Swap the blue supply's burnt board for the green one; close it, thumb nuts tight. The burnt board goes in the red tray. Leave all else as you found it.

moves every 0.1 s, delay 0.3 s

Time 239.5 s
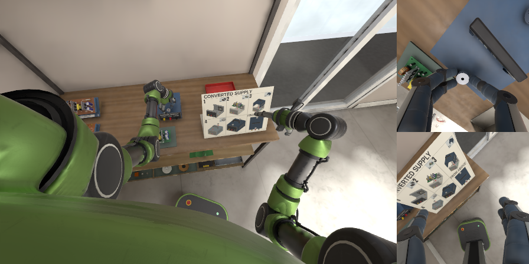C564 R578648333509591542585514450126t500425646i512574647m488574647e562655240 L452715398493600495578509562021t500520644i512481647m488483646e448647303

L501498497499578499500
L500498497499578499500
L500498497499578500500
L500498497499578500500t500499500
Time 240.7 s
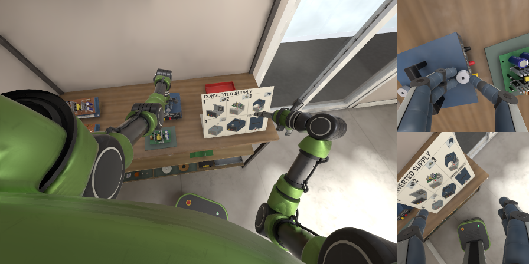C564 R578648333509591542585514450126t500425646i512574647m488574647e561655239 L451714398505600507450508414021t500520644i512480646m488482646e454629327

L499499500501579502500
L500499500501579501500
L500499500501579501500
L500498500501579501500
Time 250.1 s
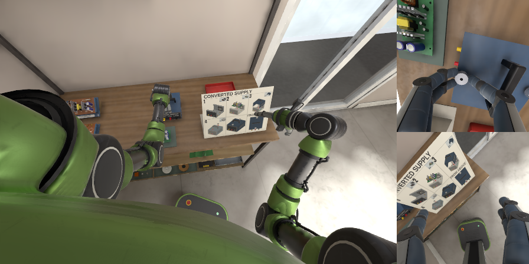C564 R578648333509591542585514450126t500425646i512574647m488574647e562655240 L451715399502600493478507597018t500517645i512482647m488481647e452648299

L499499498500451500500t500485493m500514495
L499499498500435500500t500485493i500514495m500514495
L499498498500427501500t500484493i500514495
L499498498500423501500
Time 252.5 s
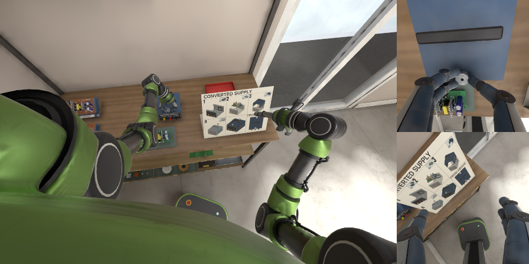C564 R578648333509591542585515450126t500425646i512574647m488574647e561655240 L452715398492600497598509517013t500517644i512487646m488486646e446642312

L499499501502426499500
L499499501503443500500
L499499501503466500500
Li500512495m500511496
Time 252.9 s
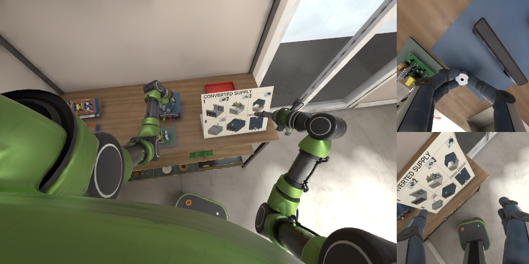C564 R578648333509591542585515450126t500425646i512574647m488574647e561655240 L452715398496600492558509581013t500517644i512487646m488486646e448646303

Lt500489496i500509496m500507497
Lt500488496i500510496m500508497
Lt500486495i500512495m500511496
L500499500500502500500t500491497i500509497m500508498
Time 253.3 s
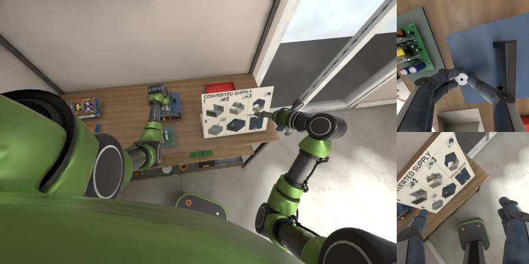C564 R578648333509591542585515450126t500425646i512574647m488574647e561655240 L452715399499600493522507597013t500516644i512486646m488485646e450648299

L500499499500506500500t500498499i500502499m500502499
L500498499500516500500t500502500i500499500m500499500
L500498499500535500500t500503500i500498500m500498500
L500497499500553500500t500503500i500498500m500497500
L501497498500566500500i500498500
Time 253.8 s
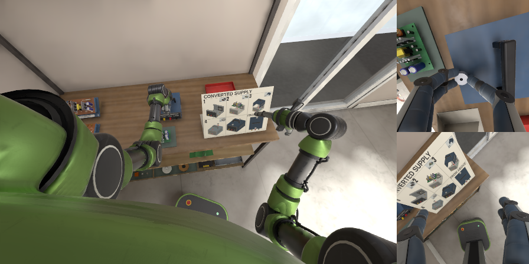C564 R578648333509591542585515450126t500425646i512574647m488574647e561655240 L452715399498600493525507597015t500516644i512484646m488484646e450648299

L502497498501573499500
L502498498501577498500
L502498499500578498500
L501498499500579498500
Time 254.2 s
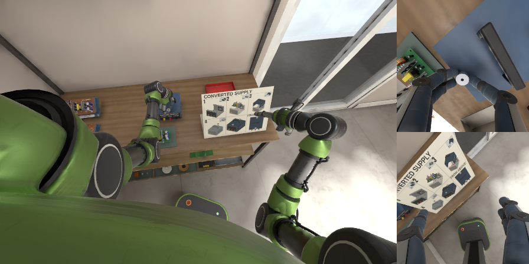C564 R578648333509591542585514450126t500425646i512574647m488574647e562655240 L452714398494600494574509567021t500520644i512482646m488481646e448646305

L500498498500579499500i500499500m500499500
L500498497499579499500i500498500m500498500
L500497496499578499500
L500497497499578500500m500499500
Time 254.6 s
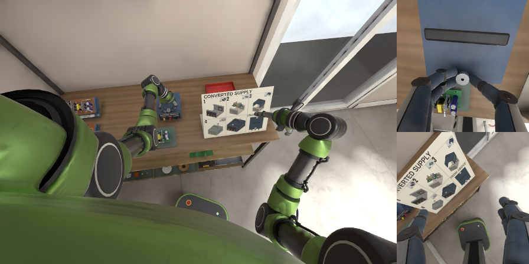C564 R578648333509591542585514450126t500425646i512574647m488574647e562655240 L452714398492600502599508485022t500520644i512481646m488481646e446638317

L500497497499578500500
L499498497499578500500
L499498497499578500500t500498500
L499498498499578501500
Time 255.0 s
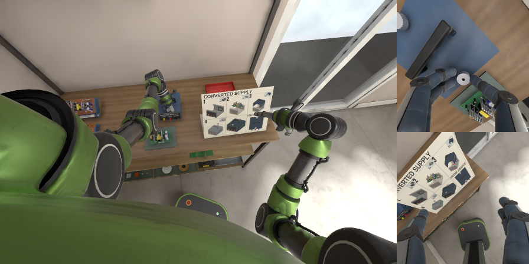C564 R578648333509591542585514450126t500425646i512574647m488574647e561655239 L452714398497600507551508414025t500521644i512480646m488479646e448629327

L499498499500579501500t500498500
L499498499500579501500
L499499499500579501500
L499498499501578502500
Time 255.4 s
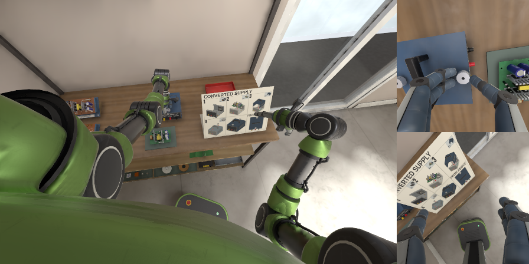C564 R578648333509591542585514450126t500425646i512574647m488574647e561655239 L451714398504600507466508406024t500520644i512480646m488479646e453628328

L499499500501578501500
L500499500501579501500
L500499500501579501500t500500499
L500499500502579501500t500501500
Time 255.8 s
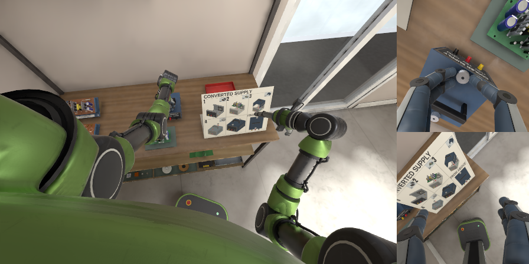C564 R578648333509591542585514450126t500425646i512574647m488574647e561655239 L451714398508600502406508467023t500520644i512480646m488479646e456638317

L500499500502578500500
L500500500502576500500
L501501501503572500500
L500501501503554500500t500501501i500499500
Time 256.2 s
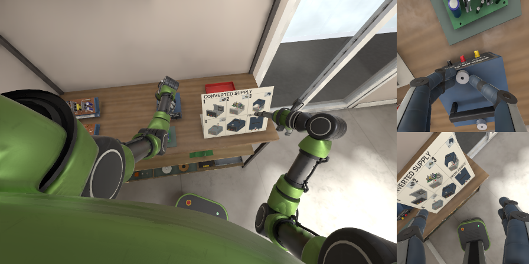C564 R578648333509591542585514450126t500425646i512574647m488574647e561655240 L451714398507600494416509553023t500520644i512480646m488479646e454645305

L500500501t500502501
L500499501502513499500m500499500
hold
Lt500501500
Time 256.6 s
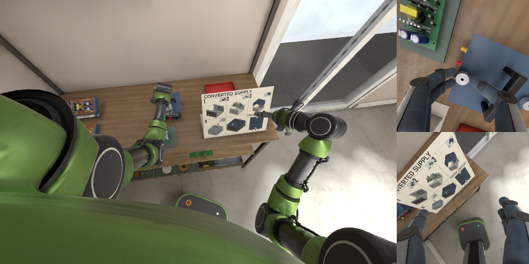C564 R578648333509591542585514450126t500425646i512574647m488574647e562655240 L452715399501600492474508596025t500521645i512479646m488479646e452648300

hold
hold
L500499498500499500500t500495500i500505500m500505500
L500499498500498500500
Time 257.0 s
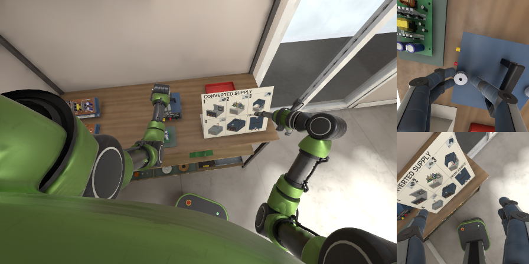C564 R578648333509591542585514450126t500425646i512574647m488574647e562655240 L451715399502600493480507598027t500522645i512479646m488478646e452648299

hold
L500499499500497500500t500496500i500504500m500505500
L500499499500496500500t500496499i500503499m500503499
L500499499500491500500t500489495i500509496m500509496
L500499499500473500500t500482491i500514494m500514494
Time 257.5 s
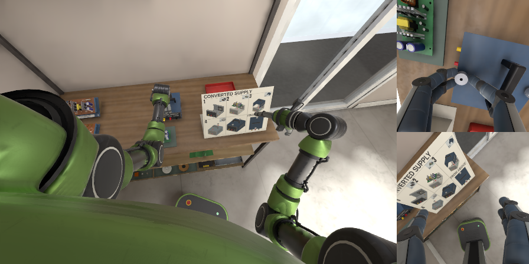C564 R578648333509591542585514450126t500425646i512574647m488574647e562655240 L451715399502600493479507597018t500518645i512483647m488482647e452648299

L499499499500453500500t500482491i500514494m500515494
L499498498500436500500t500482492i500515495
L499498498500427501500m500515494
L500498497500423501500
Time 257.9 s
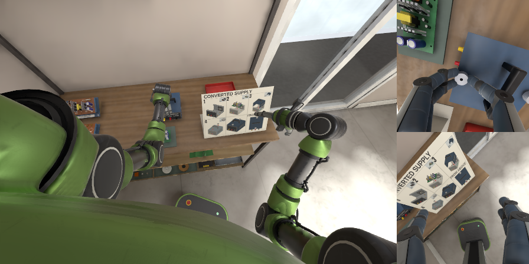C564 R578648333509591542585514450126t500425646i512574647m488574647e562655240 L451715398503600493468508594014t500516644i512485646m488484646e452648300

L500498498500421502500
L500498498500421502500
L501498498499421502500
L501498498499421501500
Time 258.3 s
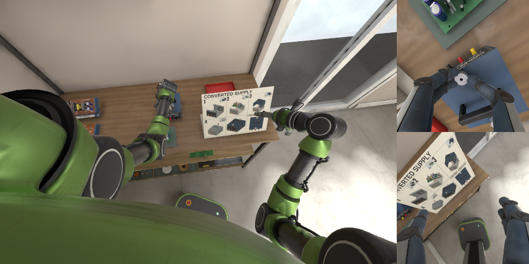C564 R578648333509591542585514450126t500425646i512574647m488574647e562655240 L451715398508600496412509547013t500515644i512485646m488485646e455645306

L501498498499421500500
L501498498499421500500i500514494m500513495
L502498499499421500500
L502498499498421500500
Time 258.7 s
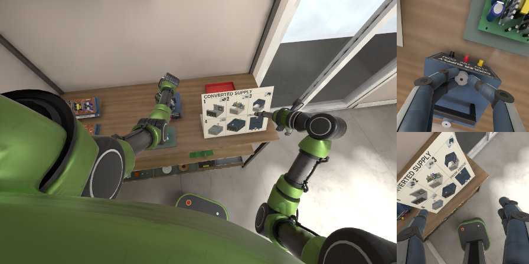C564 R578648333509590542585514450126t500425646i512574647m488574647e562655240 L451715398507600504408508461013t500516644i512485646m488486645e456636319

L502498499499421499500
L502498500499421499500
L502498500500421499500
L501498501500421498500
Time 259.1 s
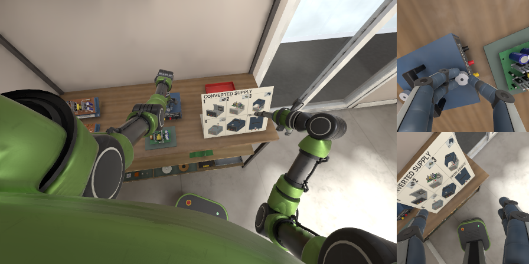C564 R578648333509590542585515450126t500425646i512574647m488574647e562655240 L452715398501600508484508402013t500516644i512486646m488486645e452627330

L501498501500421498500
L501498502500421498500
L501498502501420498500
L500499502501420499500
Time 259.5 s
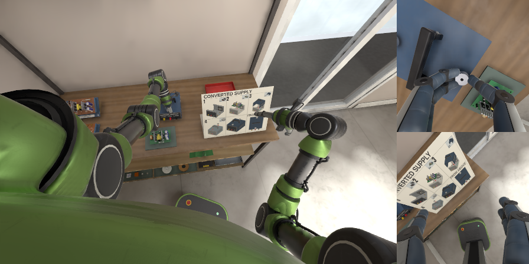C564 R578648333509591542585515450126t500425646i512574647m488574647e561655240 L452715398494600506566508425013t500516644i512486645m488486645e447632324

L500499502502420499500
L499498502502421499500
L499498501502421499500
L499499501502423499500
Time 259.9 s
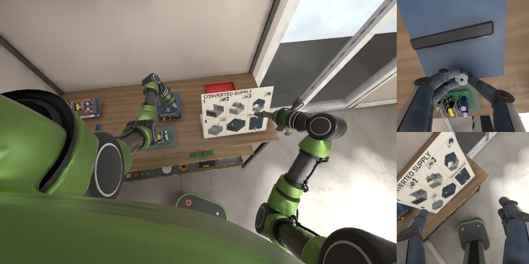C564 R578648333509591542585515450126t500425646i512574647m488574647e561655240 L452715398491600499599509494013t500516644i512486645m488486645e446639315

L498499501502425499500
L499498501503441500500
L499498501503464500500
hold
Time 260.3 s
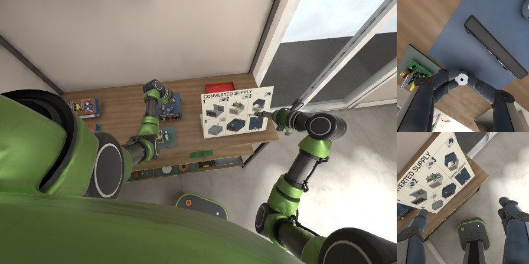C564 R578648333509591541585514450126t500425646i512574647m488574647e561655240 L452715398495600492559509580013t500516644i512486646m488486645e448647301

hold
hold
hold
L500498499500505500500t500487495i500510497m500509497
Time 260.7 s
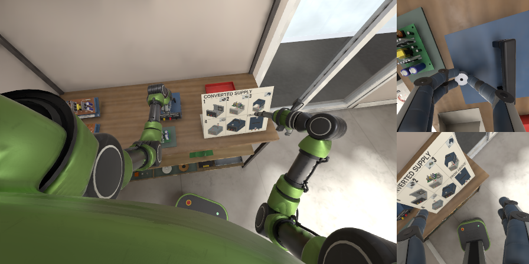C564 R578648333509591542585514450126t500425646i512574647m488574647e561655240 L452715399499600493522507597013t500516644i512485646m488485646e450648299

L500498499500512500500t500496499i500503499m500503499
L500497499500531500500t500501500i500499500m500499500
L500496498500549500500t500502500i500498500m500498500
L500496498500565500500t500503500i500497500m500497500
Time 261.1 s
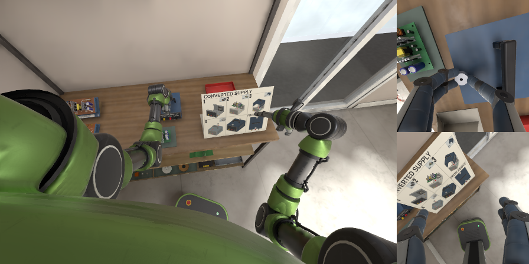C564 R578648333509591542585515450126t500425646i512574647m488574647e561655240 L452715399499600493523507597013t500515644i512485646m488485646e450648299

L501497498500573499500
L502498498501577499500
L502498499501578498500t500500499
L502498498500578499500
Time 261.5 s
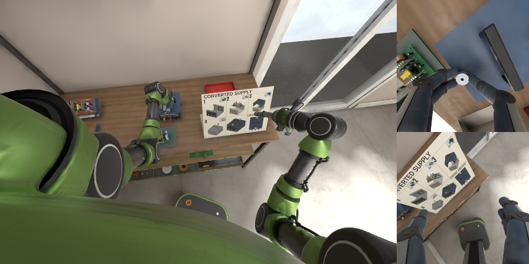C564 R578648333509591542585514450126t500425646i512574647m488574647e562655240 L452714398494600494571508570020t500520645i512482646m488482646e448646304

L501498498500578499500
L500498497499578499500
L500498497499578499500
L500498497499578500500
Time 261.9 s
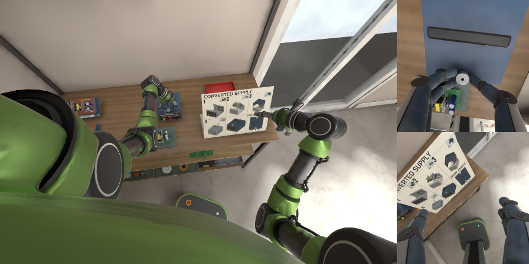C564 R578648333509591542585514450126t500425646i512574647m488574647e562655240 L452714398492600501599508490022t500520644i512481646m488481646e446639316

L500498497499579500500
L499497497499579500500
L499497497499578501500
L499498498499578501500t500498500
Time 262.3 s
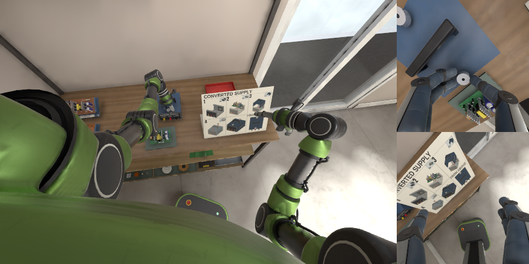C564 R578648333509591542585514450126t500425646i512574647m488574647e562655239 L452714398495600507564508423023t500521644i512481646m488481646e447632324

L499498499499578501500
L499498499500579501500
L499499499500579501500
L499499499501579502500
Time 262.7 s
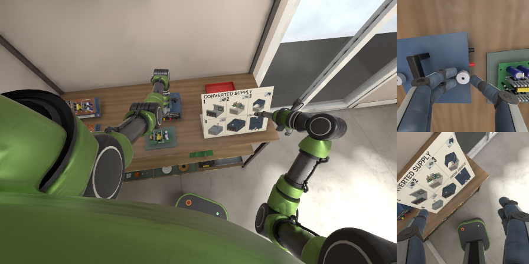C564 R578648333509591542585514450126t500425646i512574647m488574647e561655239 L451714398503600508470508405022t500520644i512481646m488481646e453629328

L499499500501578502500
L499499500501578502500
L500499500501579501500
L500499500501579501500t500501500
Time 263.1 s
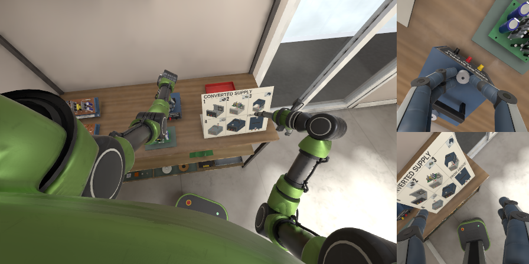C564 R578648333509591542585514450126t500425646i512574647m488574647e561655239 L451714398508600502407509463022t500520644i512481646m488481646e456637317

L500499500502579500500
L500499500502576500500
L501501500502574500500i500499500m500499500
L500501501503558500500i500498500m500498500
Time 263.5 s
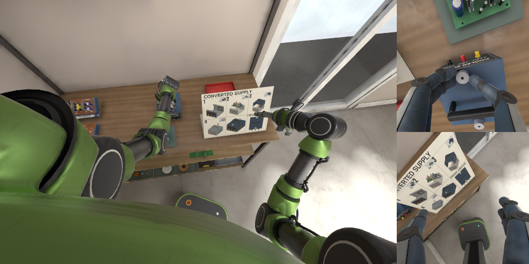C564 R578648333509591542585514450126t500425646i512574647m488574647e561655240 L451714398507600495413509549022t500520644i512481646m488481646e454645305

L500501501503536500500t500502501
L500499501
Li500499500m500499500
hold
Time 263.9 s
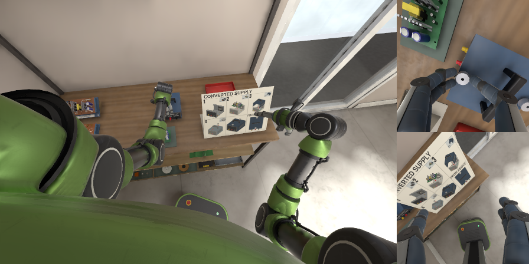C564 R578648333509591542585515450126t500425646i512574647m488574647e562655240 L452714398502600492467509594023t500520644i512480646m488480646e452648300

hold
L500499499500499499500t500495500i500505500m500504500
L500499499500498499500
Lm500504500
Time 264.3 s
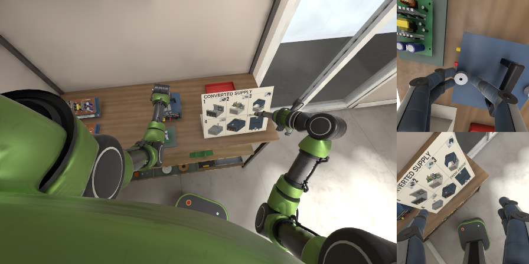C564 R578648333509591542585514450126t500425646i512574647m488574647e561655240 L451714399501600493480507598026t500522645i512479646m488479646e452648299

L500499499500497500500t500496500i500504500m500504500
L500499499500496500500t500498499i500502499m500502499
L500499499500491500500t500491496i500508497m500507497
L500500499500473500500t500484492i500513495m500513495
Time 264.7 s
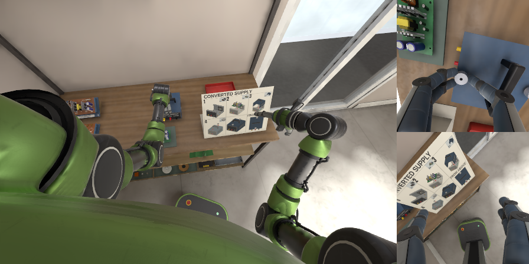C564 R578648333509591542585514450126t500425646i512574647m488574647e562655240 L452714399502600493479507597018t500518645i512482647m488482647e452648299

L499499498500453500500t500481491i500515494m500515494
L499499498500436500500i500515494
L499498498500427501500i500515494m500513495
L499498497500423501500
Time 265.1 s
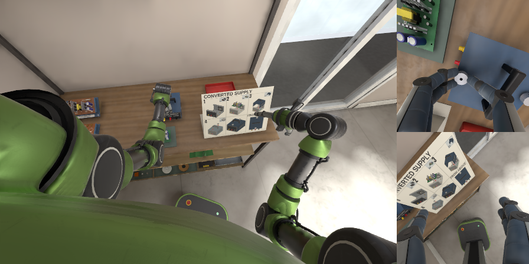C564 R578648333509591541585514450126t500425646i512574647m488574647e562655240 L452715398504600493455508589013t500515644i512484646m488485645e453648300

L500498497500422501500
L500498498499421501500
L501498498499421501500
L501498498498421501500
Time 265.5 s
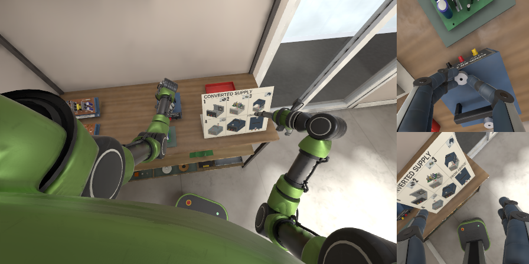C564 R578648333509591542585514450126t500425646i512574647m488574647e562655240 L451715398509600499404509526013t500515644i512485646m488485645e455643309

L502498498498421501500
L502498499498421500500
L502498499499421500500
L502498499499421500500
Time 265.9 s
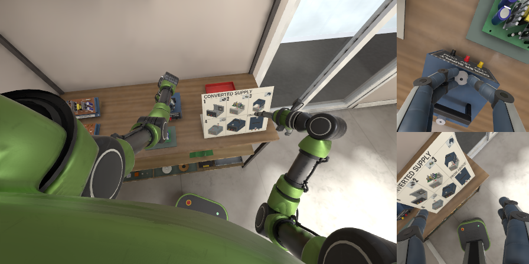C564 R578647333509590542585514450126t500425646i512574647m488574647e562655240 L451715398507600505413509451013t500515644i512485646m488486645e456636319

L502498500499421499500m500510497
L502498500499421499500
L502498501499421498500
L502499501500421498500
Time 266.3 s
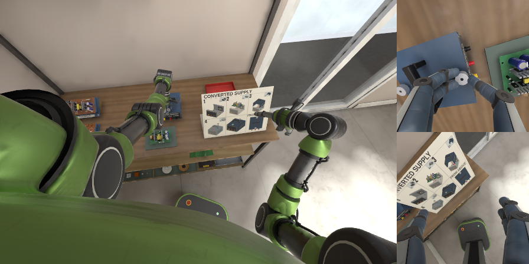C564 R578648333509590542585515450126t500425646i512574647m488574647e562655240 L452715398500600508495508400013t500516644i512486645m488486645e452627330

L501499502500421498500
L501499502500420498500
L501499502501420498500
L500499502501420499500
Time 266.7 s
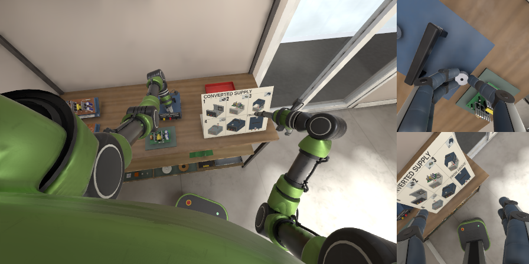C564 R578648333509591542585515450126t500425646i512574647m488574647e561655240 L452715398493600505574508433013t500516644i512486645m488486646e447632324

L500499502501421499500
L499499502501421499500
L499499501502421499500
L498498501502423499500i500513495m500511495
